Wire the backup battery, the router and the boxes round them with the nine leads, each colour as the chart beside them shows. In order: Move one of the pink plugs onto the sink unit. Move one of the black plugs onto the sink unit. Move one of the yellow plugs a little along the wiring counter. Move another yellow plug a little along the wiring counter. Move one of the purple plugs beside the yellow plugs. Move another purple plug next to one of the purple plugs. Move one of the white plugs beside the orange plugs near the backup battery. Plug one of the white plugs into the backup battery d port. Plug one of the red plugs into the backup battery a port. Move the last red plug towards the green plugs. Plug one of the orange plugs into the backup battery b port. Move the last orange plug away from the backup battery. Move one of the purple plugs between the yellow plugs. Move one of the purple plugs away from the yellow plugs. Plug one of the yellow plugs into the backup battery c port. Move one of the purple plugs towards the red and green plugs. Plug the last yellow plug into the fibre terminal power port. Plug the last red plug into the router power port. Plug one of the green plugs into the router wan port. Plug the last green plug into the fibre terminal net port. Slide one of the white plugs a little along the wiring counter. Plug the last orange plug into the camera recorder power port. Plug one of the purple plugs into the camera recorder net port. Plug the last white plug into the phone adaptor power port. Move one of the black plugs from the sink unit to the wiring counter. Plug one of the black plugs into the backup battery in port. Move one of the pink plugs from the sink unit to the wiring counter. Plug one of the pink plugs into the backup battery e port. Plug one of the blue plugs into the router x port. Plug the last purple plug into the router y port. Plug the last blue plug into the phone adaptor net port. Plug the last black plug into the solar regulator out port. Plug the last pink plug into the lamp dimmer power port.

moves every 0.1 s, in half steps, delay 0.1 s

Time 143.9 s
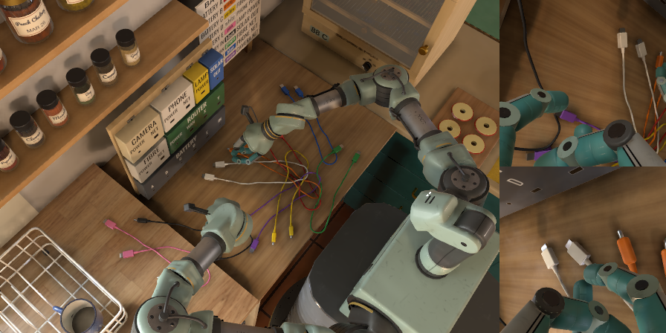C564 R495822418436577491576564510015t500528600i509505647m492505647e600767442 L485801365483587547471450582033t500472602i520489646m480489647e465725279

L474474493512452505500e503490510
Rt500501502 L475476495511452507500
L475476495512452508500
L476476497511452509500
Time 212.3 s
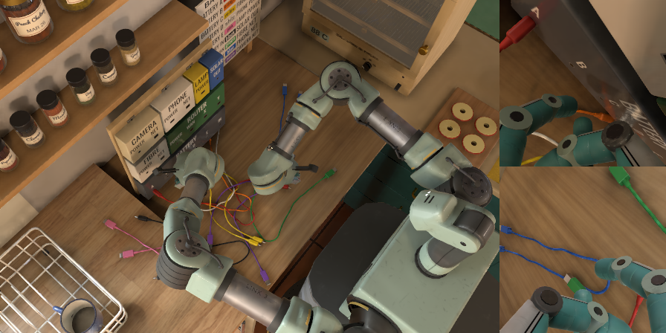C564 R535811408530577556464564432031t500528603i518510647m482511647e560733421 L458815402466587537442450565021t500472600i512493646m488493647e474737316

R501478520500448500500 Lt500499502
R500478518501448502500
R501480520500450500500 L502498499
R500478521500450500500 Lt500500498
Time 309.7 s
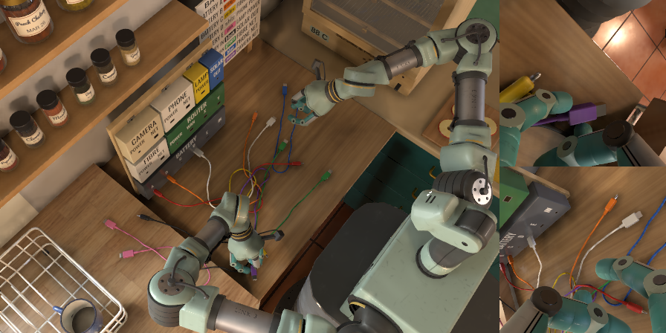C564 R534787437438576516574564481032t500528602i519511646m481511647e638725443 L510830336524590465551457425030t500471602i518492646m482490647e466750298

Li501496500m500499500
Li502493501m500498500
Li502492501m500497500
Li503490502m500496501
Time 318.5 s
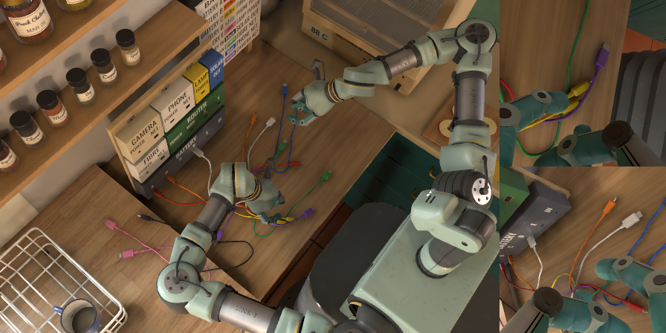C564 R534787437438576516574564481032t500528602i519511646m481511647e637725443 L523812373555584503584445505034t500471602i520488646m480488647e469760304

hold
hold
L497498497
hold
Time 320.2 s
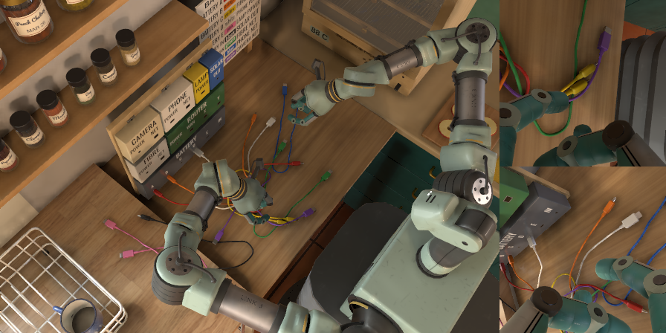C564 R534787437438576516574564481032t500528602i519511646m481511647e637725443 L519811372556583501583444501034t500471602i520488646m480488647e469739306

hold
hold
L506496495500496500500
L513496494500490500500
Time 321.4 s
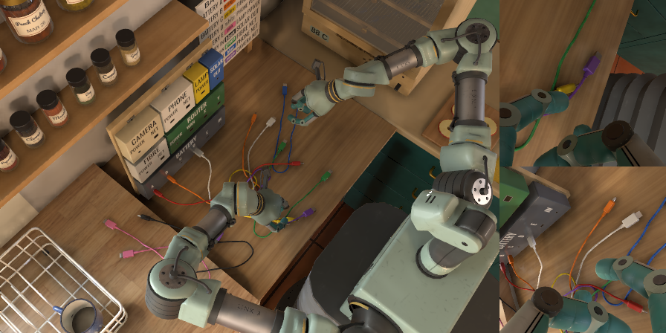C564 R534787437438576516574564481032t500528602i519511646m481511647e637725443 L532812370555580524574440531034t500471602i520488646m480488647e467737299

L543534490503452495500e500518506
L536538493504456492500e498540504
L527534495503464495500
L517524499503472495500
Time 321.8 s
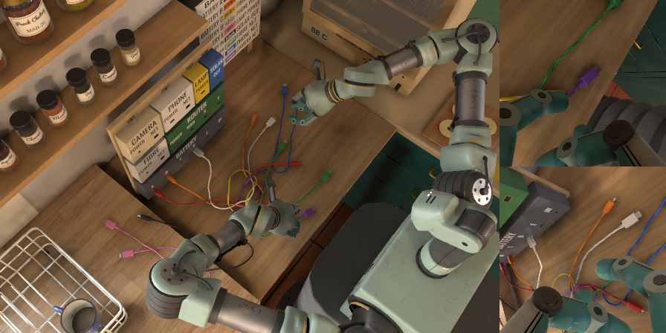C564 R534787437438576516574564481032t500528603i519511646m481511647e637725443 L538818369549578538562438548033t500471602i520488646m480488647e467741300

hold
L503504497502490499500
L500500497
hold
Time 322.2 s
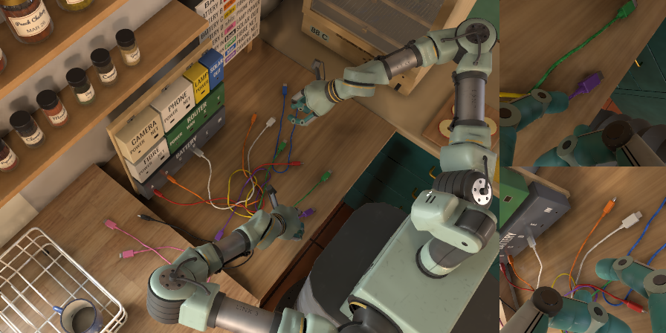C564 R534787437438577516574564481032t500528602i519511646m481511647e637725443 L539820369547577544556436553034t500471602i520488646m480488647e466747299

hold
hold
hold
hold
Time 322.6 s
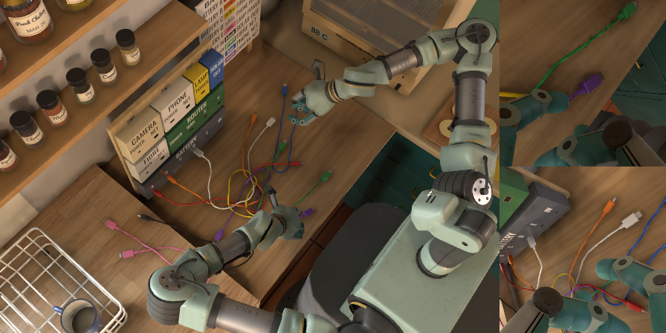C564 R534787437438576516574564481032t500528602i519511646m481511647e637725443 L539820369546577544556436553033t500471602i520488646m480488647e466747299

L500498497
hold
hold
L500498497
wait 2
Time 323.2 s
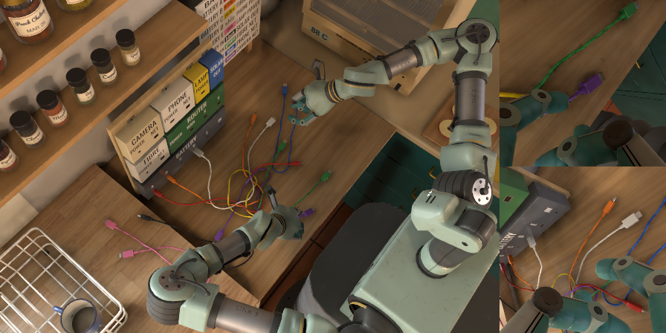C564 R534787437438576516574564481032t500528603i519511646m481511647e637725443 L539820369546577544556436553033t500472602i520488646m480488647e466747299

hold
Li499501500m502501500
hold
hold
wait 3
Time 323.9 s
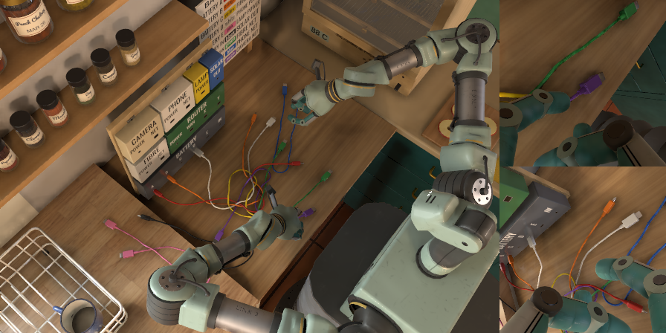C564 R534787437438576516574564481032t500528603i519511646m481511647e637725443 L539820369546577544556436553031t500471602i519489646m482489647e466747299

hold
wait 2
L512502505498498504500
L523510515495496507500
L540518529489492512500
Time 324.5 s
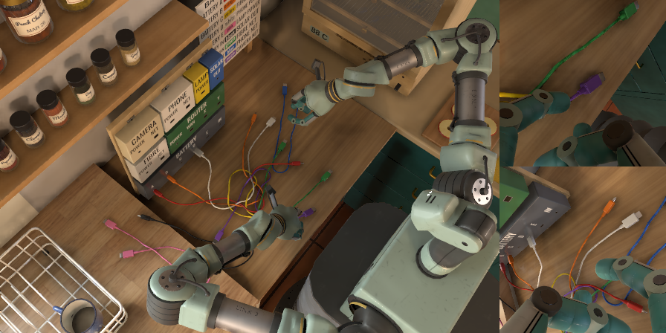C564 R534787437438576516574564481032t500528603i519511646m481511647e637725443 L540821370545578544556437553031t500471602i519489646m482489647e467747301

L549526537486488514500
L548530535486488514500e540518592
L539532528491490511500e535516573
L523530515e524516545
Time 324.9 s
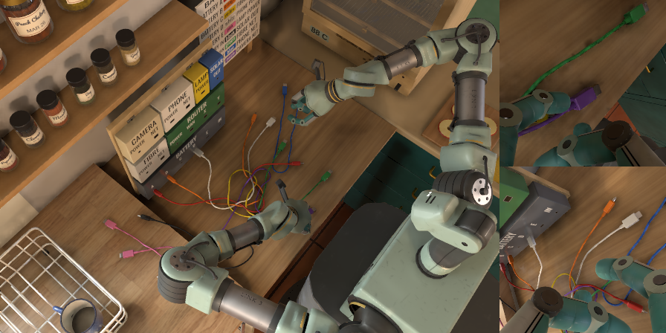C564 R534787437438576516574564481032t500528602i519511646m481511647e637725443 L546825376538584540557445561031t500471602i519489646m482489647e473751315

L509524505497498503500e512516521
L502514499
hold
hold
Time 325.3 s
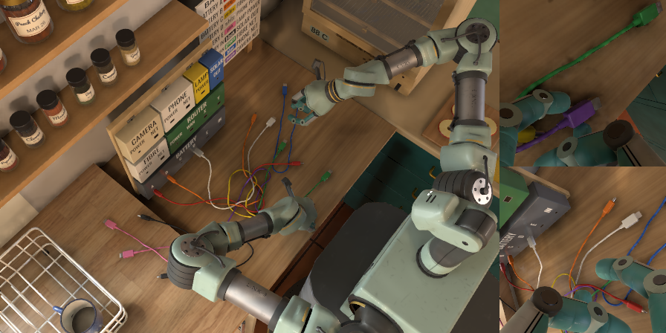C564 R534787437438576516574564481032t500528603i519511646m481511647e637724443 L548829377536585539557447563031t500471602i519489646m482490647e474753317

Li499500501m499499500
hold
Li498499501m498498500
Li488506497m512506497
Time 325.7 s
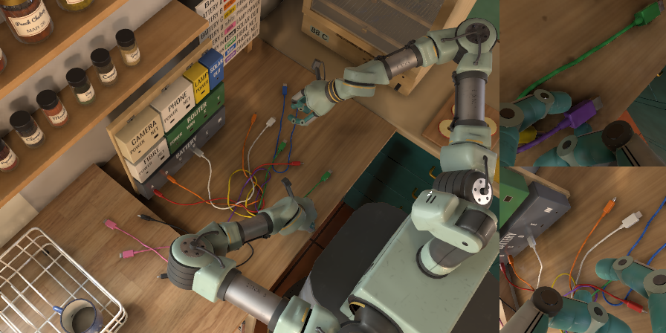C564 R534787437438576516574564481032t500528602i519511646m481511647e637725443 L548829377536585539557447563030t500471602i518490647m482490646e474753317

Li486507494m513507495
Li488506495m512507496
Li490502496m509503497
Li491500497m509500497
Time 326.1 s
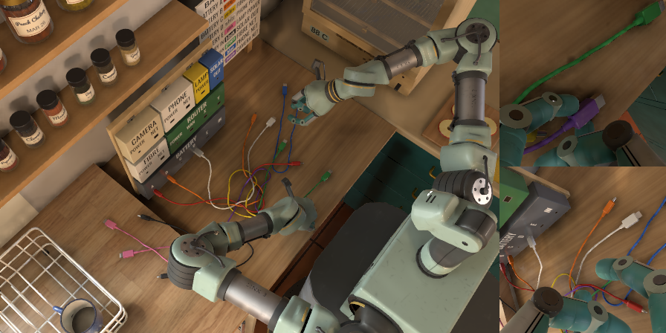C564 R534787437438576516574564481032t500528603i519511646m481511647e637725443 L548830377536585539557447563022t500472602i512495645m486495645e474753317

hold
hold
Lt500500498m509501496
hold
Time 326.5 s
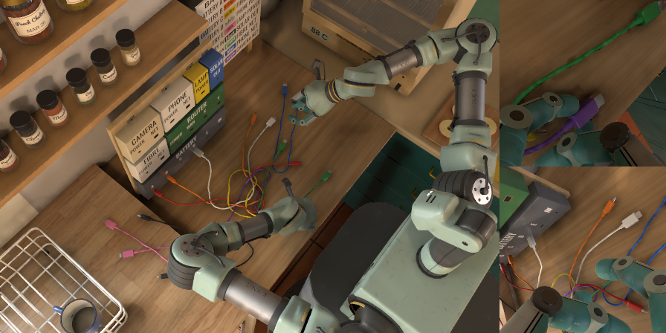C564 R534787437438576516574564481032t500528602i519511646m481511647e637725443 L548829377536585539557447563022t500472602i512494646m486494646e474753317

hold
hold
hold
hold
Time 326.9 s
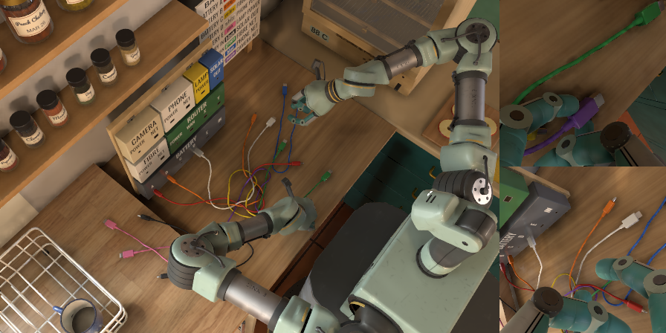C564 R534787437438576516574564481032t500528602i519511646m481511647e637725443 L548829377536585539557447563022t500472600i512494646m486494646e474753317

hold
hold
hold
hold
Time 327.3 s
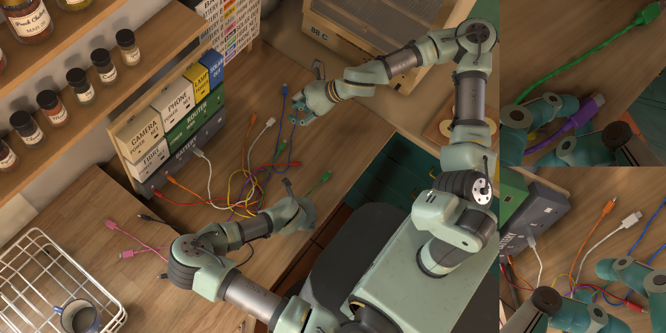C564 R534787437438576516574564481032t500528603i519511646m481511647e637725443 L548829377536585539557447563022t500472600i512494646m487494646e474753317

hold
hold
hold
hold
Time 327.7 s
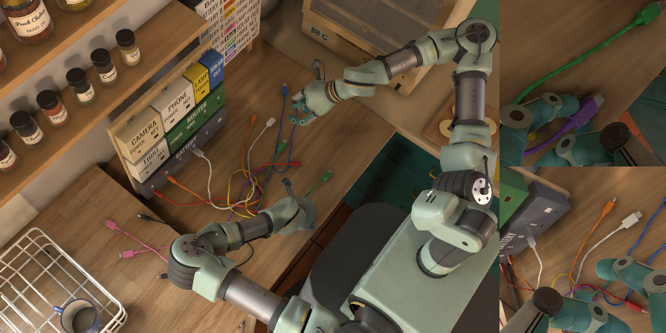C564 R534787437438576516574564481032t500528602i519511646m481511647e637725443 L548829377536585539557447563022t500472600i512494646m487494645e474753317

hold
hold
hold
hold
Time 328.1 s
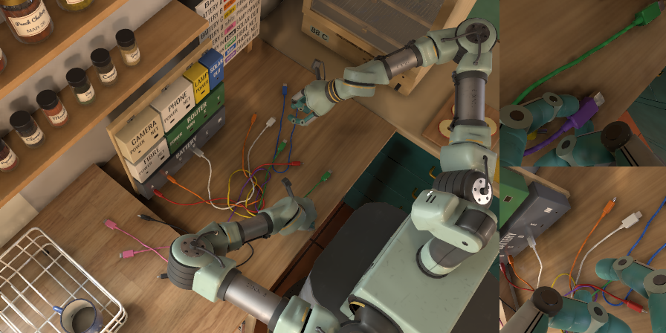C564 R534787437438576516574564481032t500528603i519511646m481511647e637725443 L548829377536585539557447563022t500471600i512494646m487494645e474753317

L500490497
L502482499
L502466499501502502500
L500454497500508500500
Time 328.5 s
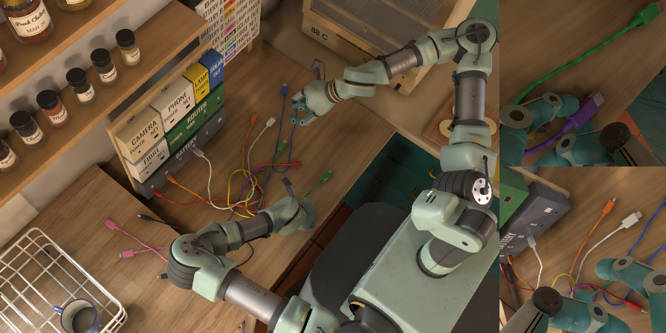C564 R534787437438576516574564481032t500528602i519511646m481511647e637725443 L548828377536585539557447563022t500472600i512494646m487494645e474751317

L495448491500520500500
L486450486500530500500
L476460478500540500500
L467470473500546500500
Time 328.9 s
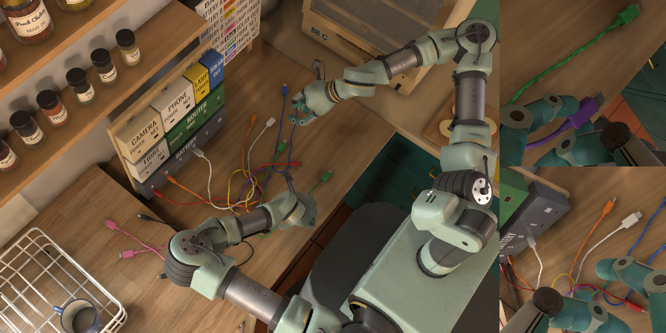C564 R534787437438576516574564481032t500528603i519511646m481511647e637725443 L547821376539585535564448556021t500472600i512494645m487494645e473741316

L460478468500550500500
L457482468502552499500
L458488465502554499500
L459492464500556497500
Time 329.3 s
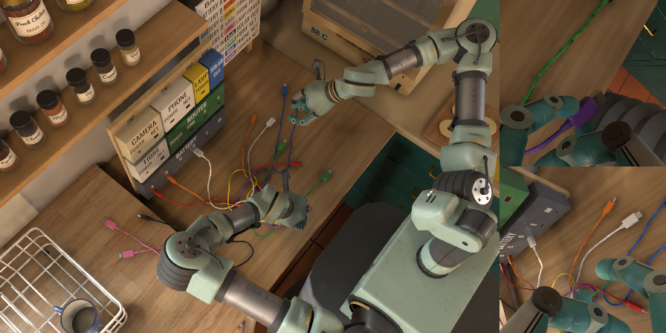C564 R534787437438576516574564481032t500528602i519511646m481511647e637725443 L541818371547585523577448537021t500472600i511494645m487494645e471736310

L459494461500556497500
L461496463499554498500
L459500461500554500500
L461502463500554500500
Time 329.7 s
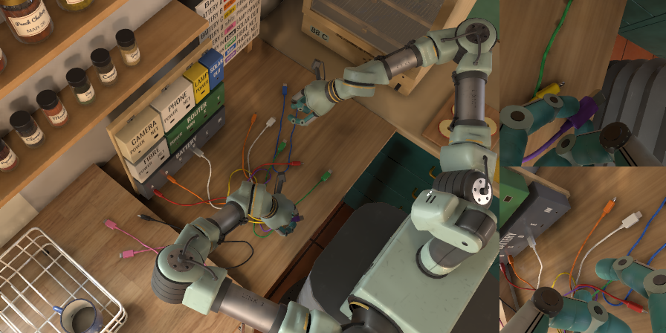C564 R534787437438577516574564481032t500528602i519511646m481511647e637725443 L534817365552585508584447513021t500472600i511494645m487494645e469739306

L461506460500554500500
L461506460500554500500
L462510458500554500500
L465512459500554500500
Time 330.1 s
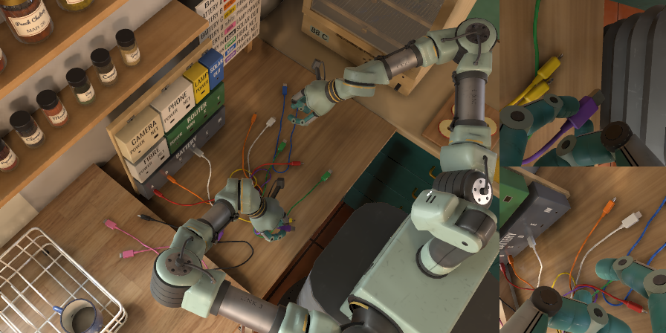C564 R534787437438576516574564481032t500528603i519511646m481511647e637725443 L528818359552585493584447488021t500471600i511494645m487494645e469739306

L468514456500554500500
L473516455500554500500
L477520454500554500500e510492521
L485522455500554500500
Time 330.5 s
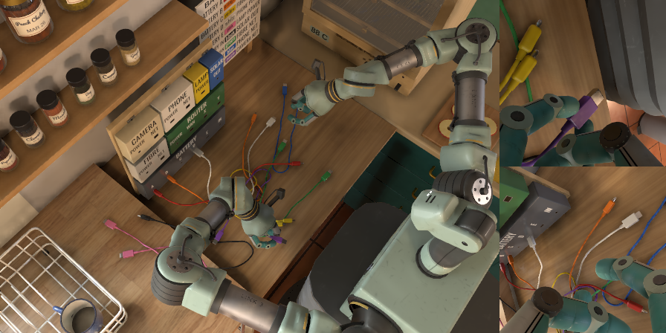C564 R534787437438576516574564481032t500528602i519511646m481511647e637725443 L523821352548585478577447464021t500472600i511494645m487494645e470739307

L494526455500552500500
L501528457500548500500
L507530465500540500500
L510528471500528500500
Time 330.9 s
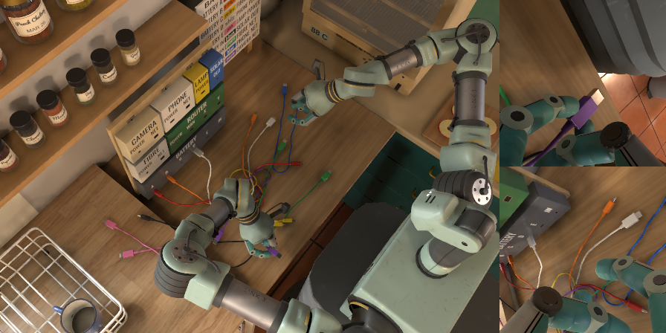C564 R534787437438576516574564481032t500528603i519511646m481511647e637725443 L521825345540585465564447444021t500472600i511494645m487494645e471739312

L510524481500516500500
L507518489
hold
hold
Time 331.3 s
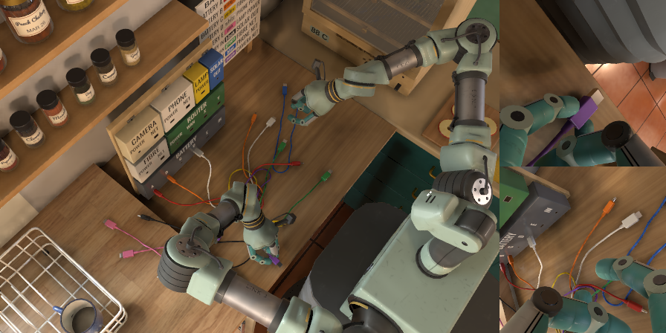C564 R534787437438576516574564481032t500528602i519511646m481511647e637725443 L523830342537585462558447438021t500472600i511494645m487494645e472741313

hold
L502498496
hold
hold
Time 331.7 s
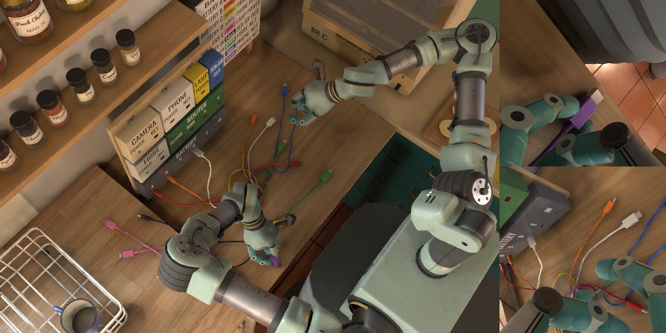C564 R534787437438576516574564481032t500528603i519511646m481511647e637725443 L523830342537585462558447438021t500472600i511494645m487494645e472741313

hold
hold
hold
Lt500500502i507496499m492495499
